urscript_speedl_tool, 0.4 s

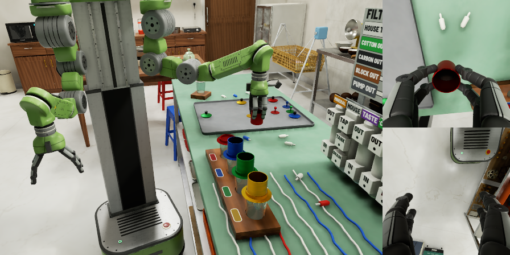R -477 521 798, 0 100 0, 92 0 40, 126, tips 18 -74 147, 18 74 147, -18 74 147, -18 -74 147. L 258 454 1086, 1 100 0, -3 0 -100, 33, tips 19 24 146, 18 -25 146, -18 -24 146, -18 25 146. Base. Camera 579, -2 42 91, 100 4 0

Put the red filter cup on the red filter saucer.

speedl(in_tool([0.000, 0.000, 0.000, 0.00, 0.00, 0.00]), a=5) # right
rq_move(0) # right
set_thumb([0.000, 0.000, 0.000]) # right
set_index([0.000, 0.000, 0.000]) # right
set_middle([0.000, 0.000, 0.000]) # right
set_ring([0.000, 0.000, 0.000]) # right
speedl(in_tool([-0.123, 0.188, -0.034, -0.01, -0.01, 0.53]), a=5) # left
rq_move(218) # left
set_thumb([0.000, 0.000, 0.000]) # left
set_index([0.000, 0.000, 0.000]) # left
set_middle([0.000, 0.000, 0.000]) # left
set_ring([0.000, 0.000, 0.000]) # left
set_base([0.000, 0.000, 0.000])
